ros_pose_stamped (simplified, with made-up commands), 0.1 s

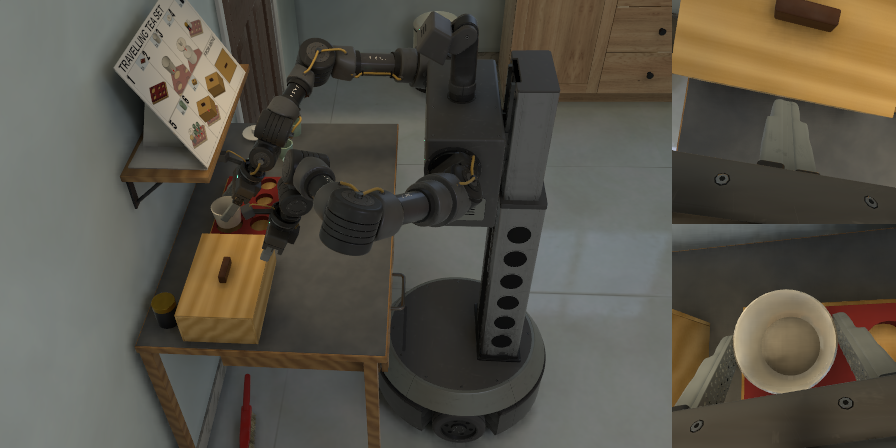R 667 78 850, 60 11 -79, 18 -98 -1, 81. L 499 340 934, 43 0 -90, 0 -100 0, 0. Base. Camera 147 1449 2083, 12 -72 -68, -99 -10 -6
right_pose: {position: {x: 0.6672, y: 0.0783, z: 0.8495}, orientation: {x: -0.942, y: -0.084, z: -0.323, w: 0.032}}
right_gripper: {position: 0.0813}
left_pose: {position: {x: 0.4991, y: 0.3398, z: 0.9338}, orientation: {x: -0.976, y: 0.001, z: -0.218, w: 0.002}}
left_gripper: {position: 0.0000}
base: {forward: 0.0000, left: 0.0000, turn_left: 0.000}

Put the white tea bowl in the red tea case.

right_pose: {position: {x: 0.6681, y: 0.0791, z: 0.8480}, orientation: {x: -0.942, y: -0.084, z: -0.324, w: 0.032}}
right_gripper: {position: 0.0779}
left_pose: {position: {x: 0.4989, y: 0.3397, z: 0.9340}, orientation: {x: -0.976, y: 0.001, z: -0.218, w: 0.002}}
left_gripper: {position: 0.0036}
base: {forward: 0.0001, left: 0.0000, turn_left: 0.000}
